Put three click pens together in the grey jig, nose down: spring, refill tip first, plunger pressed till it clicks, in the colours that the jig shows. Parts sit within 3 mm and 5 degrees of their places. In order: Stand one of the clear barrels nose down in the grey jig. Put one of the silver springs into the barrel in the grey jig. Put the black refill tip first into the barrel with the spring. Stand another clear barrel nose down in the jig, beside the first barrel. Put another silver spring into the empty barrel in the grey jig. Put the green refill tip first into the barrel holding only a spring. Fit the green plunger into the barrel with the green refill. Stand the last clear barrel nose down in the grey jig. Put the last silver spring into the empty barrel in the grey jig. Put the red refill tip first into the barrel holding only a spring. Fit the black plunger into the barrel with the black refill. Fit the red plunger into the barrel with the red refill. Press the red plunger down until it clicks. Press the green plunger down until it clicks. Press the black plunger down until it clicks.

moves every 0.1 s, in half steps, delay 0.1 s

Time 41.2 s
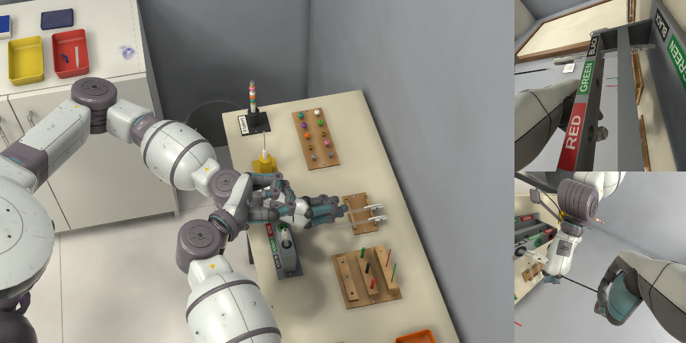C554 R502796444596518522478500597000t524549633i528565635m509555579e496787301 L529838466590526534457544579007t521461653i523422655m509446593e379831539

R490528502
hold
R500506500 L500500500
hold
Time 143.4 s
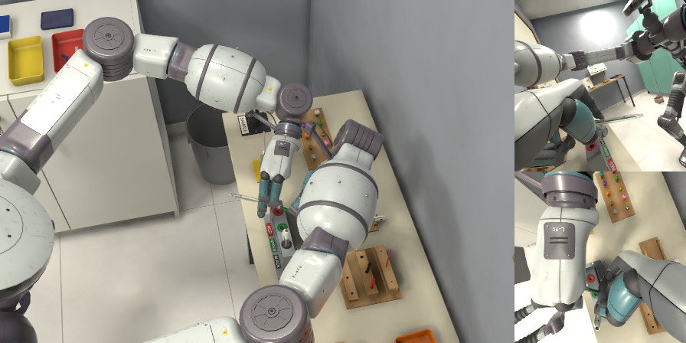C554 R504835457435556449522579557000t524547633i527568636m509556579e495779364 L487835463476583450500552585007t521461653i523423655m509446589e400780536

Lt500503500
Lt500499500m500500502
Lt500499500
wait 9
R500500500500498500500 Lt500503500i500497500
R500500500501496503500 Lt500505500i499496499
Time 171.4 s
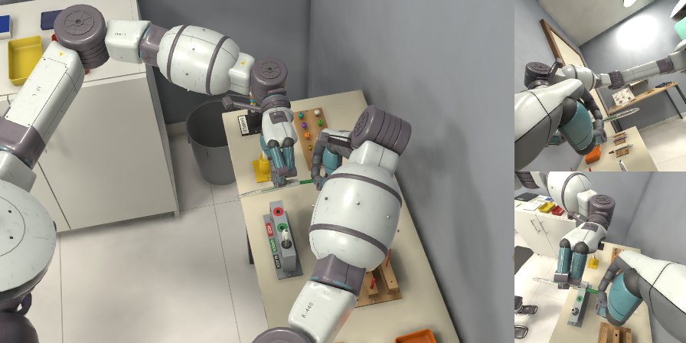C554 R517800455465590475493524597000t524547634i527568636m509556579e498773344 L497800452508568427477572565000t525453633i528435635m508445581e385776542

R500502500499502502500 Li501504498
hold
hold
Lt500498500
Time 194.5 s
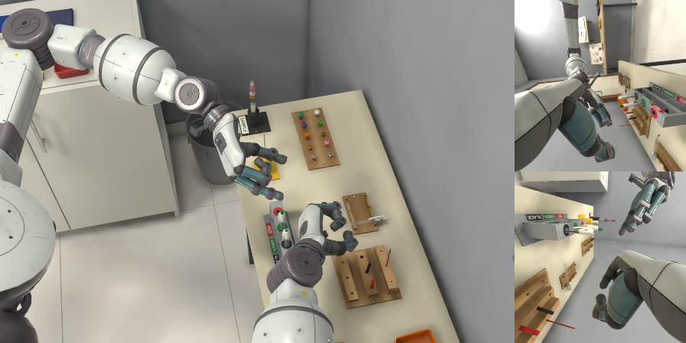C554 R534823440580551533465494593005t524540633i526576636m509555592e490774287 L496810468586548484509517598057t522494653i522389655m509446593e353784550

R502540501 L543494516482502529500t499489500i499506500
R500542500 L550492518481502531500t500489500i500509500
R501542498 L554496518482502533500t500490500i500511500
R501542498 L559502516485500537500t500491500i500511500
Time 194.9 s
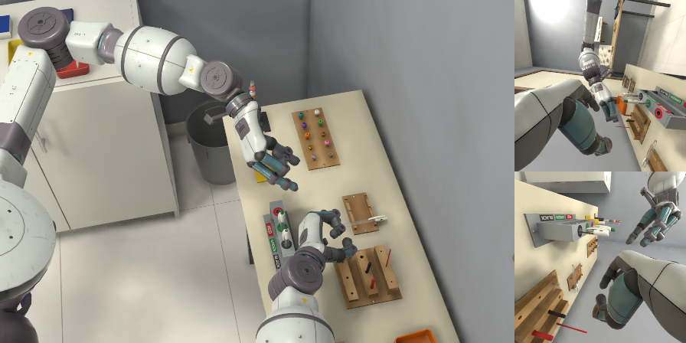C554 R534831440579551534464494593005t524540633i526576636m509555592e491781287 L506810471574563475505532595039t522481653i522398655m509446593e365782549

R500542500500498500500 L562508511489498537500t500492500i500511500
R500540500 L565512505495496538500t500492500i501511500e591458469
R500540500 L568518500502496539500t500491500i501511500e595452462
R498540499 L568522496507494538500t500491500i501511500e597446454
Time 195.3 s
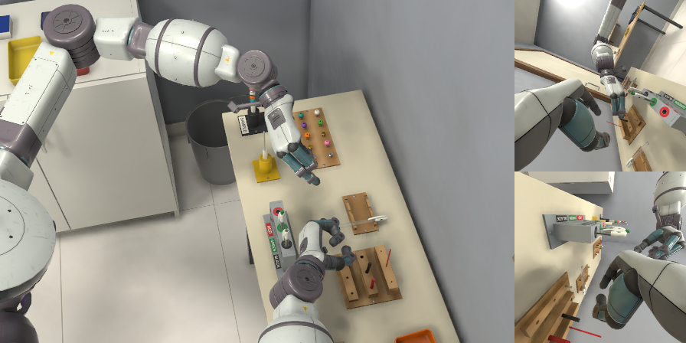C554 R534840440579551534463495593005t524540633i526576636m509555592e491787288 L518812472554579472494536593022t521471653i522412655m509446593e383775543

R499542497 L568532491511494538500t500490500i501511500
R501540498 L568530491514492537500t500500499i500502500
R502536501500498500500 L567530489515492535500t500496499i501505499m500500498
R500532500 L567534488517492536500t500499500i500502500m500499500
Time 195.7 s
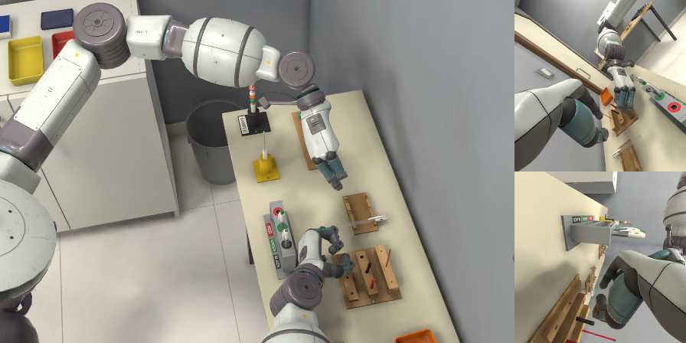C554 R535847440579551534463495593005t524540633i526576636m509555592e492793287 L529819471535592480483527595012t521465653i523420655m509446593e399768534

R500524500 L566538488517494536500i500504500m500500501
R500516500 L566540488516494534500t500497500
R500510500 L558544488515494531500t500499500
L549546492513494527500t500495499i501505499m500500498
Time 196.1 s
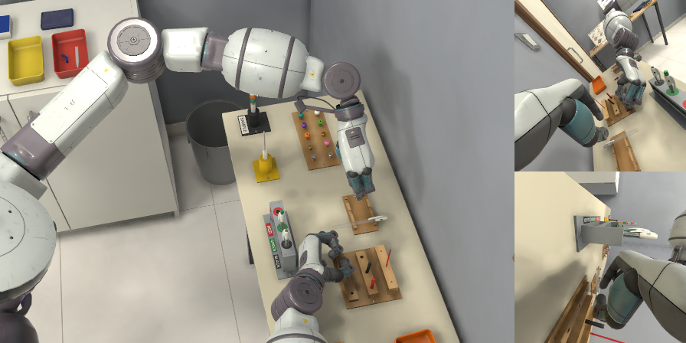C554 R535852440579551535463495593005t524540633i526576636m509555592e492797288 L543828469509599492473510596006t522461653i524424655m509446593e426764513

L537548495508496523500t500498500i500501500m500499500
L527546496505498516500i500502500m500500499
L519546499505498512500t500496499i500504499m500500498
L513542500502498508500t500501500i500499500m500500501
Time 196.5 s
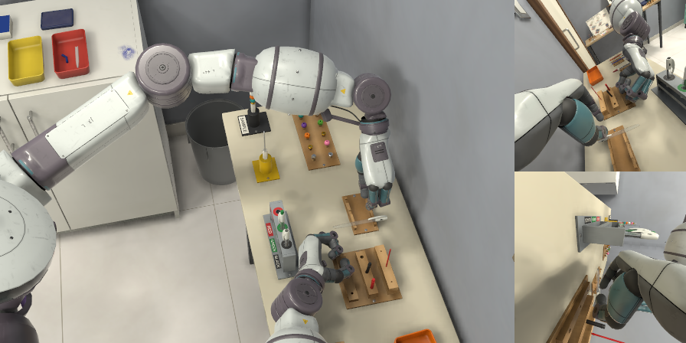C554 R535852440579551535463495593005t524540633i526576636m509555592e492797288 L548836468496600495471503596003t522459653i524426655m509445592e436769504

L508540502502498505500t500501501
L506538501502498505500
L506538501502498505500
L507536499500498504500
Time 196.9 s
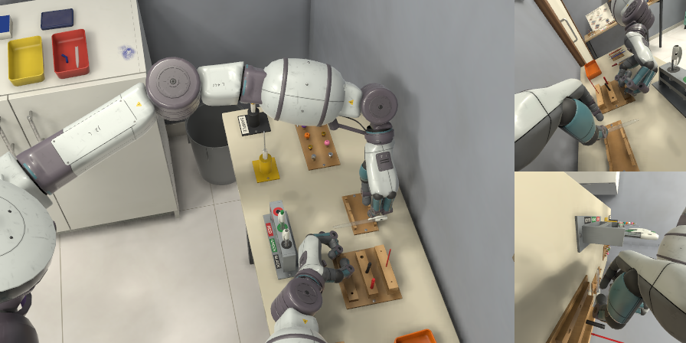C554 R534852440579551535463495593005t524540633i526576636m509555592e492797288 L550845469491600497469500595004t522460654i524425655m509445593e441776498

L504530500500500504500
L502522501
L502510501
hold
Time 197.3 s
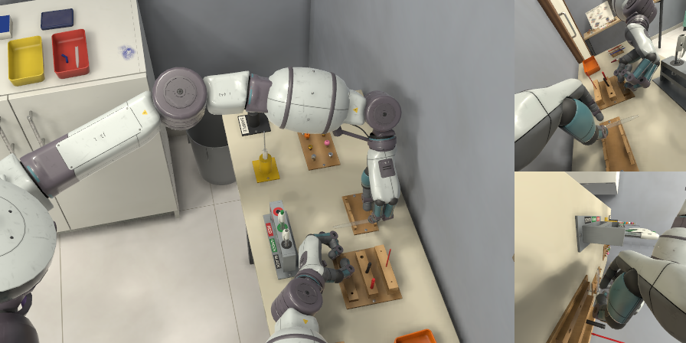C554 R535852440579551535463495593005t524540633i526576636m509555592e492797288 L551850469489599496469500595004t522460654i524425655m509445593e443780496

hold
hold
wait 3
L500508500
L500516500
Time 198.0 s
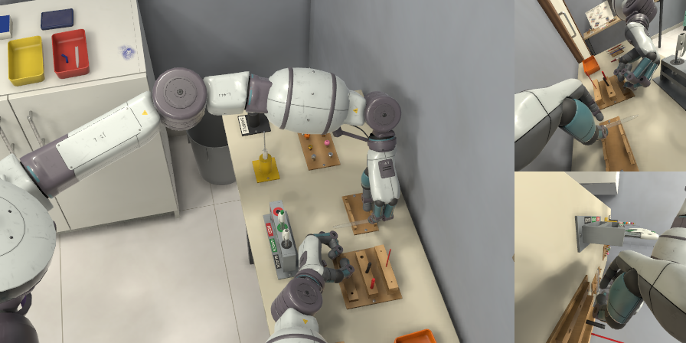C554 R534852440579551535463495593005t524540633i526576636m509555592e492797288 L551850469489599497469500595004t522460654i524425655m509445593e443780496

L500526500
L500528500
L500526500
L500518500e502502496
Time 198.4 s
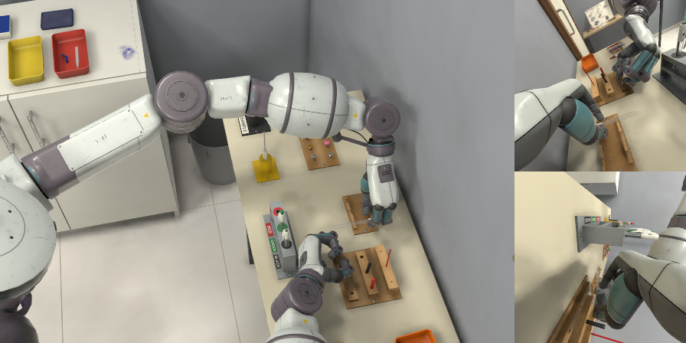C554 R535852440579551535463495593005t524540633i526576636m509555592e492797288 L551855469489599496469500595004t522460654i524425655m509445593e444782496

L500510500500498500500
hold
hold
L500500500
Lt500497499
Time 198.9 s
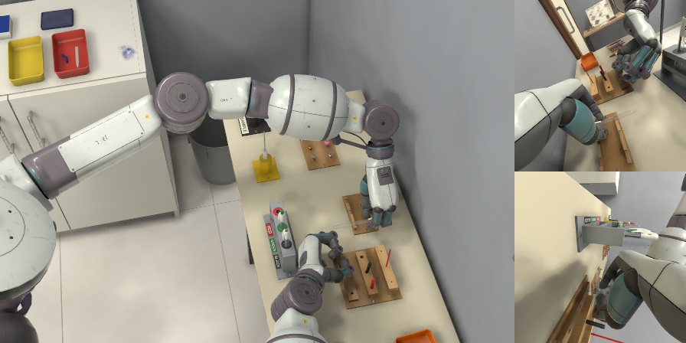C554 R534852440579551535463495593005t524540633i526576636m509555592e492797288 L551857469489599496468500595004t522460654i524425655m509445593e444782496

Lt500493500i500504501
Lt500494500
Lt500495500i501505500
Lt500499499
Lt500496498i501506498m500500497
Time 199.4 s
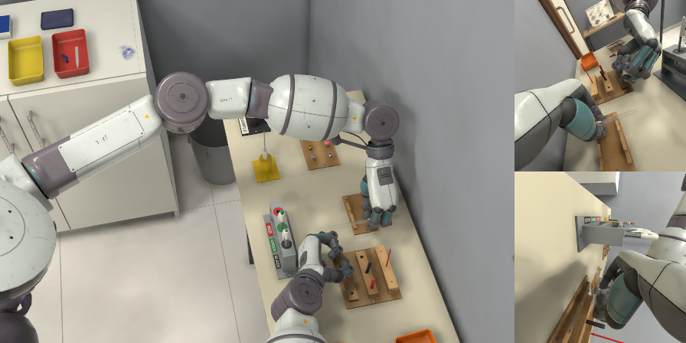C554 R534852440579551535463495593005t524540633i526576636m509555592e492797288 L551857469489599496468500595000t522455654i524428656m509445593e444782496

Lm500501496
Lt500495499m500501496
L500500500m500500496
hold
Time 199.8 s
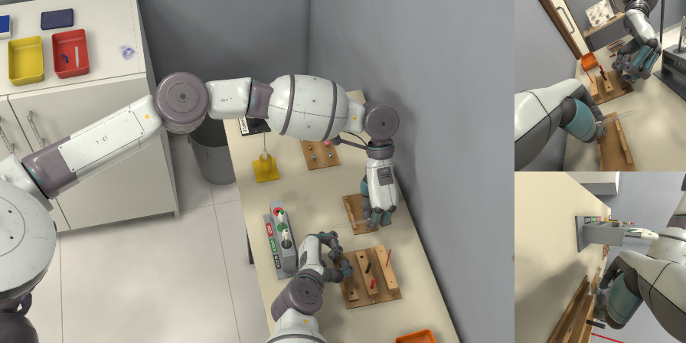C554 R535852440579551535463495593005t524540633i526576636m509555592e492797288 L551857469489599496468500595000t521454653i524428655m509446588e444782496

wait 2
L500498500t501496499m500500498
L500496500
L500494500
L500492500
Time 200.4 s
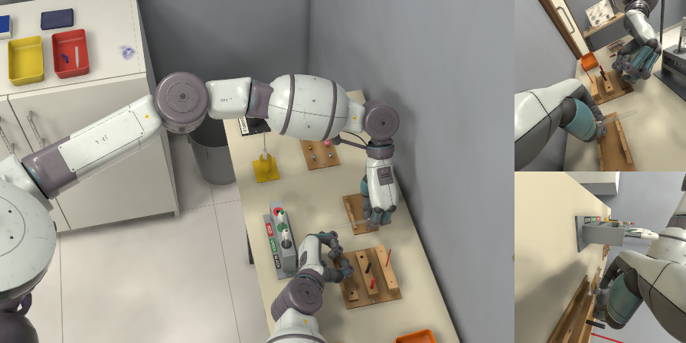C554 R535852440579551535463495593005t524540633i526576636m509555592e492797288 L551856469489599496468500595000t522454653i524428655m509445585e444782496

L500486500
L500476500501502498500
L496458500499504488500
L489440499500504479500
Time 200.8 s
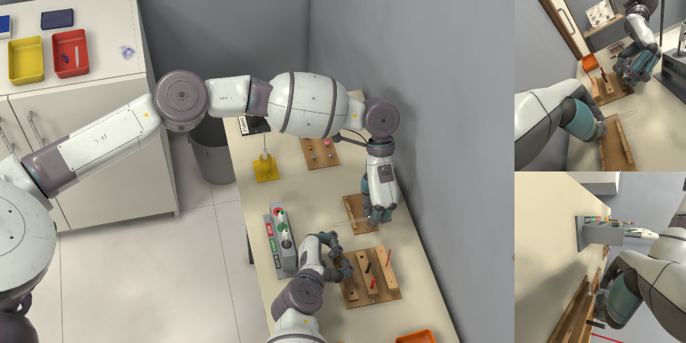C554 R535852440579551535463495593005t524540633i526576636m509555592e492797288 L551853469490599497469500595000t522454653i524428655m509445585e442779498

L481418501499506468500
R497498501 L470404500498510458500
L454406500498512449500
L438422501498512444500
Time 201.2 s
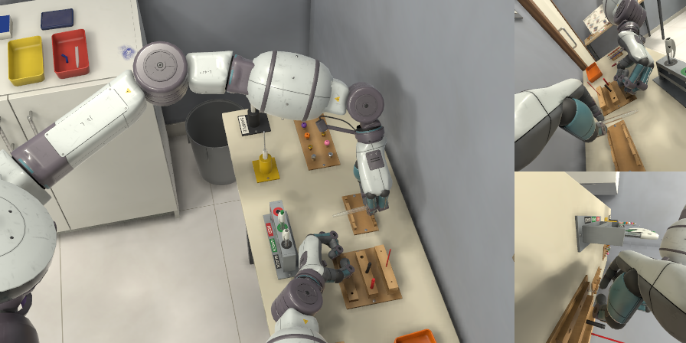C554 R534852440579551535463495593005t524540633i526576636m509555592e492797288 L547836468514599496475507597000t522454653i524428655m509445585e425766514

L422442501496512444500
L410460504496512444500e356514604
L403472503496514444500e353538596
L401478503497514442500e354558585
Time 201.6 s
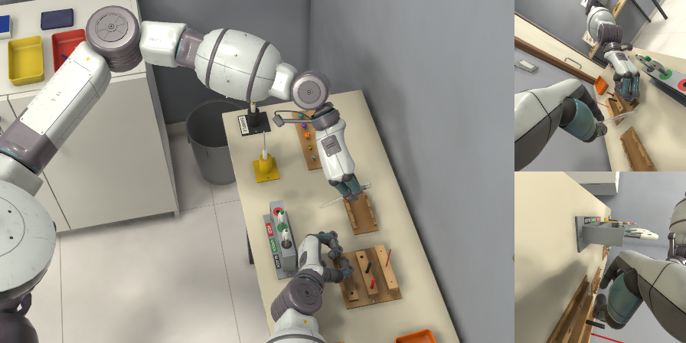C554 R534852440579551535463495593005t524540633i526576636m509555592e492797288 L533824468551586493488515598000t522454653i524428655m509445585e397767535

L401482503497514442500e358578574
Re502490505 L402482504496514444500
L411486505496512448500
L418488504497512451500
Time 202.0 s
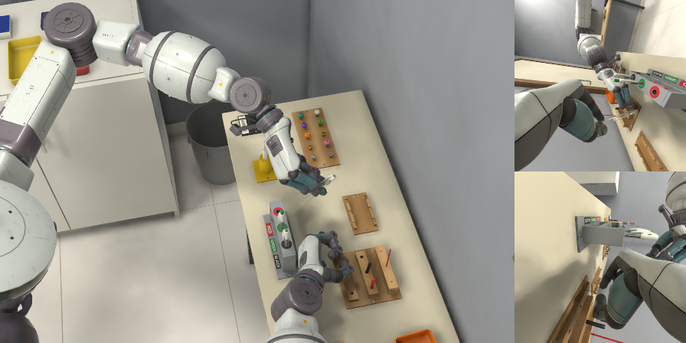C554 R534852440579551535463495593005t524540633i526576636m509555592e492796288 L514819468580559486504518598000t522454653i524428655m509445585e369783548

L426494503497512455500e403584520
L435494504499510459500e411574514
L444498502497508462500e429572505
L454510496498508465500
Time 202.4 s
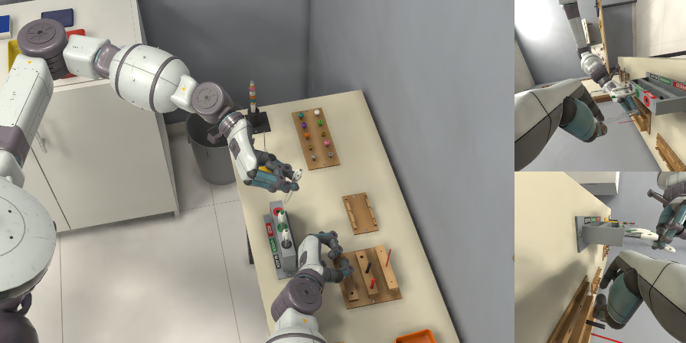C554 R534852440579551535463495593005t524540633i526576636m509555592e492796288 L500815468593532481515515598000t522454653i524428655m509445585e351798551

L464522495498508470500
L477528492499506477500
L486524492499504486500
L494514494499502493500
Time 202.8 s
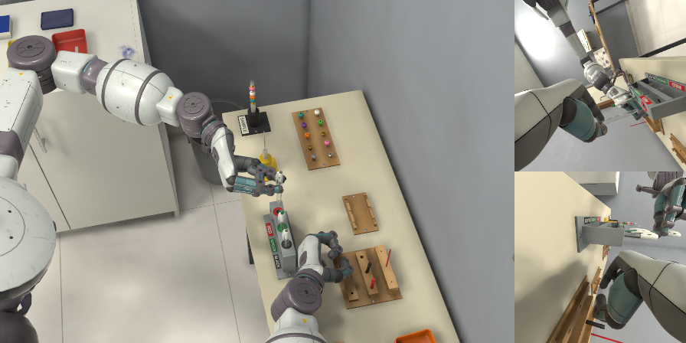C554 R534852440579551535463495593005t524540633i526576636m509555592e492796288 L494818467596515476522513597000t522454653i524428655m509445585e346807550

hold
hold
hold
hold
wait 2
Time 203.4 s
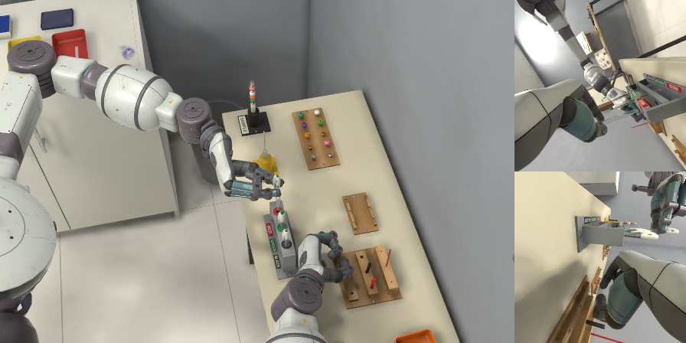C554 R534852440579551535463495593005t524540633i526576636m509555592e492796288 L493819467596512476523512597000t522454653i524428655m509445585e345809550

R500504500 L500506500501500498500
R500506500 L499514497503500499500
R500510500 L499524497
R500512500 L500530500
R500516500 L500542500
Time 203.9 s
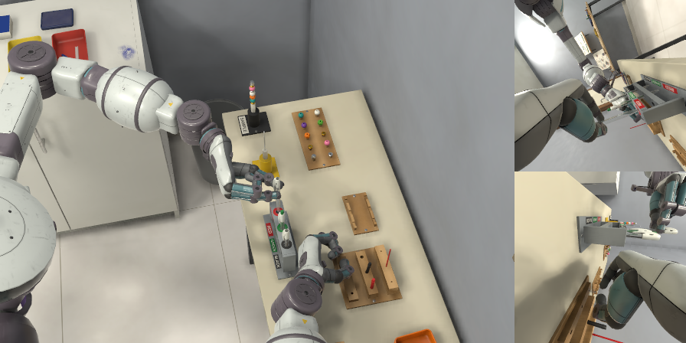C554 R534853440579551535463495593005t524540633i526576636m509555592e492797288 L493822466596512476523511597000t522454653i524428655m509445585e345810550

R500514500 L500548500
R500514500 L500556500
R501514498 L500554500
R500512500 L500544500
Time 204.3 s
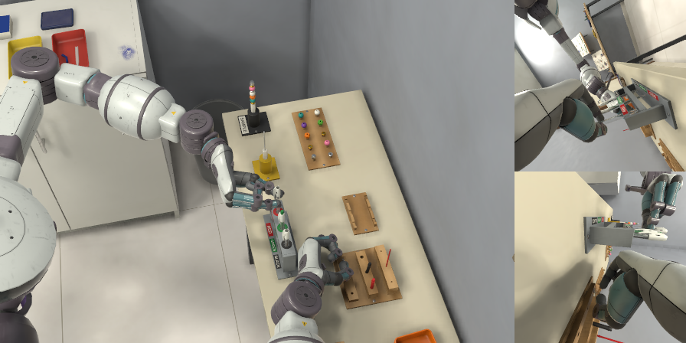C554 R534856440579551535463495593005t524540633i526576636m509555592e492800288 L493833466596512476523511597000t522454653i524428655m509445585e345816549

R500508500 L500530500
R500504500 L500520500
L498516499
hold
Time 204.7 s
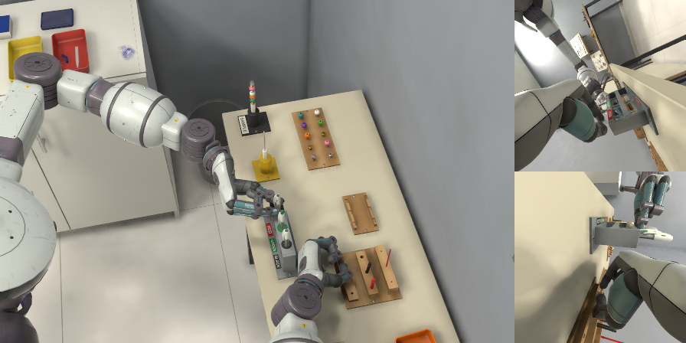C554 R534858440579551535463495593005t524540633i526576636m509555592e492801288 L493839466596512476523511597000t522454653i524428655m509445585e345818549

hold
hold
Rt500503500i500496500 Lt501498499i500502499
Rt500505500i501495500 Lt500499500i500500501
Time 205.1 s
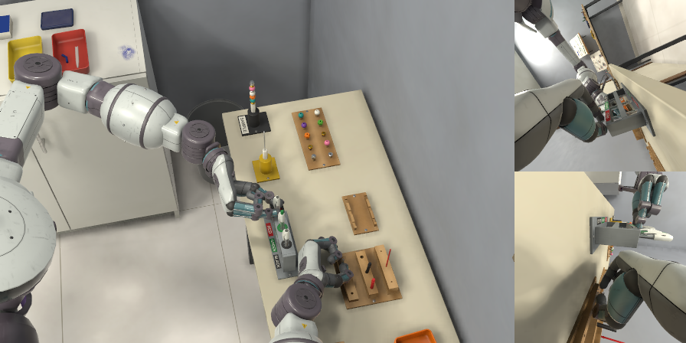C554 R534858440579551535463495593005t524540633i526576636m509555592e492801288 L493839466596512476523511597000t522454653i524428655m509445585e345818549

Ri501495500 Lt500501500i500499500
Rt500504500i501495500
Rt500503500i500495500 Lt500501500i500499499
Rt500503500i500495500 Lt500501500i500498500
